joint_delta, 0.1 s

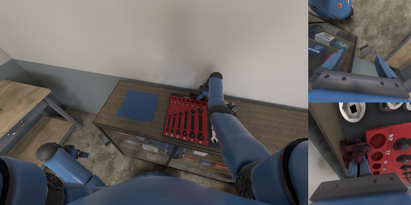R joints 21 50 40 12 -91 -95, 674 -389 1033, 6 20 -98, -96 27 -1, 11. L joints 54 -8 123 6 -111 -52, 277 449 1003, 12 0 -99, 0 100 0, 94. Torso joints 825. Base. Camera 103 -3 1743, 60 -3 -80, -5 -100 0

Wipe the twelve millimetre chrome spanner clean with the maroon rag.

R492500493496504505495 L498502498499500502500 B500500500
